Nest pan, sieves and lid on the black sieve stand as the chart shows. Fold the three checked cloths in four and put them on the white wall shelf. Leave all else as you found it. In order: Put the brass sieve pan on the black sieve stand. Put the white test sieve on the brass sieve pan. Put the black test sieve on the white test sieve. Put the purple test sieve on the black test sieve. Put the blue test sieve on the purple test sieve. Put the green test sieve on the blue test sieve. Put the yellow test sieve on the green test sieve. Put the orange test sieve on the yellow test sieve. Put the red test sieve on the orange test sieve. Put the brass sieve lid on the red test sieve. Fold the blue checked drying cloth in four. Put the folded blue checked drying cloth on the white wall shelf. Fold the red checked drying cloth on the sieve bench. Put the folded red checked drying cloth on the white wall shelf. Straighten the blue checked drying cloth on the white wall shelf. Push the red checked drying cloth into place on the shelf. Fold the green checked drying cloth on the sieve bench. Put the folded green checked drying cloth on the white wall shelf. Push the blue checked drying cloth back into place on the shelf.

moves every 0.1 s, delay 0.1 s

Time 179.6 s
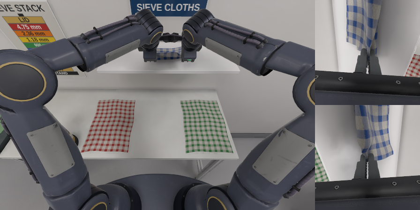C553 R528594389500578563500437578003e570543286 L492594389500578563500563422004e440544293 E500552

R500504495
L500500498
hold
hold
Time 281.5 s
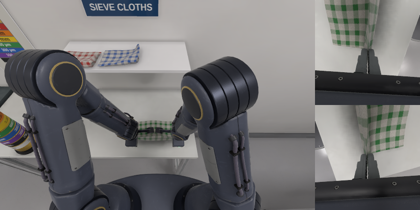C553 R522677327500596529500471596002e523545287 L470677327500596529500529404002e451546296 E500552

R500515483 L500515482e494513520
R500515482 L500515482e493516522
R500515481499500500500 L500515482e494518522
R501512485 L501512485
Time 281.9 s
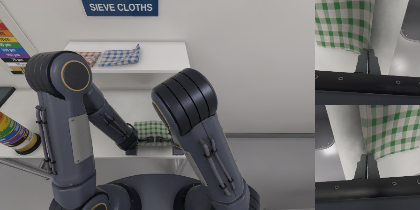C553 R522685319500596528500472596002e508553287 L470685319500596528500528404002e449554307 E500552

R501508489 L501508490
R501505494 L500505494499500500500
L500501497
hold
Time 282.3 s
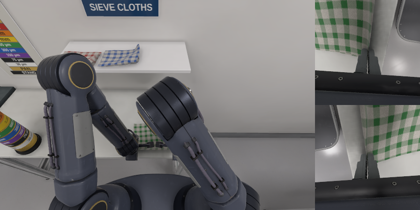C553 R523688317500596528500472596002e504556287 L470688316500596527500527404002e449557310 E500552

R500499499
R500499499500500500522 L500500499500500500522
hold
hold
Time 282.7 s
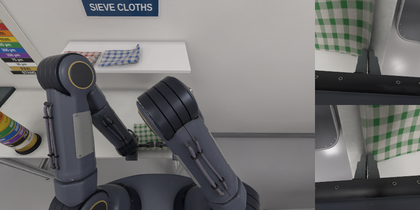C553 R522687317500596528500472596002e504556287 L470688316500596527500527404005e448557310 E500552

hold
hold
hold
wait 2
R500494494500500500504 L500494494501500500504
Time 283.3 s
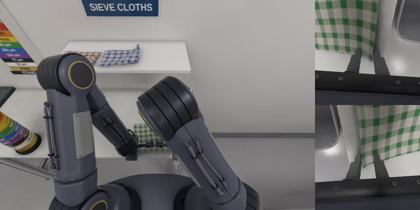C553 R522687317500596528500472596024e504556287 L470688316500596527500527404024e448557310 E500552

R500489489500500500514 L500488490500500500514
R501488490498500500500 L500487492498500500500
R501489495496500500500 L499488496496500501500
R502489499495500500500 L500489499495500501500e517481473
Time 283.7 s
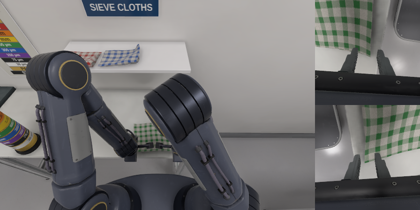C553 R523683313500597525500475597035e508552284 L470683314500597526500526403038e448553306 E500552

R502488499494500500500 L500489499494500500500e521481472
R502488498495500500505 L501488499494500500505e514485476
R502490500495505501500 L501490506496505500500
R502494501495511501505 L499494510496511500505
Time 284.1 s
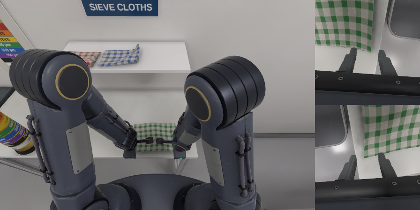C553 R523678313500599517503483599043e528544288 L470678315500599517497517402043e453544294 E500552

R502495502496514501500 L496496515496514501500
R503496502496515501505 L495496517496515502505
R504496502496515502500 L495496518496515502500
R505496503496515502505 L496496519496515501505
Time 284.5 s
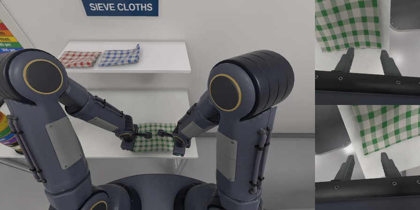C553 R524676314501599511522489597053e535543289 L469676321501599512479511403053e441547297 E500552

R505496503496514501500 L496496519496515501500
R504497504496514501505 L496497519496515501505
R504497504496515501500 L496497519496515501500
R505496504496514501503 L496496518496515501503
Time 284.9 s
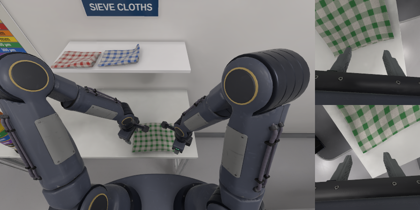C553 R526675316501600504543496590063e542543291 L467675330501600505458505410063e430552301 E500552

R504497502497511501500 L496497515497512501500
R502498501498508501500 L497498511498508501500
R501499500499505500500 L499498506499505501500
hold
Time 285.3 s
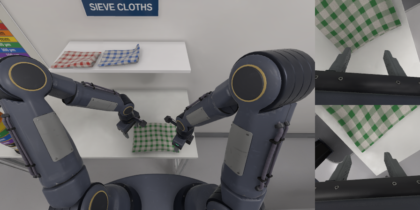C553 R527674317500600500557500582066e546543292 L465674336500600500444500417066e425555304 E500552

R501499499500500500500
hold
R500500499
R497501499500503500500 L503500502501503500500
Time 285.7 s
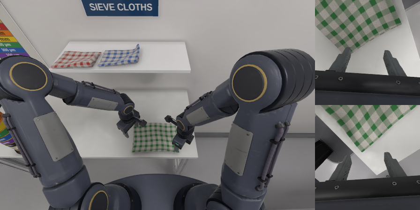C553 R528674317500600500557500582066e546543292 L465674336500600500443500418066e425556304 E500552

R493501498500507500500 L506501505500507500500
R489501498500512500500 L511502508500512500500
R486502498500516500500 L514503510500516500500
R484503497501517500500 L515503511500517500500
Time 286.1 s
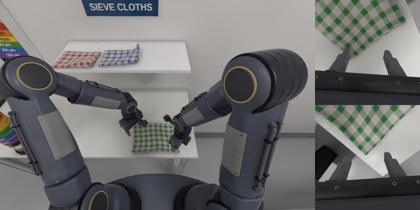C553 R523675317500600500570500571066e540544292 L469675340500600500430500429066e427559308 E500552

R484503497501517500500 L515503512501517500500
R484502497500518500500 L515503512501517500500
R484502497500517501500 L516503511500517500500
R484503497500517501500 L516503511500517500500
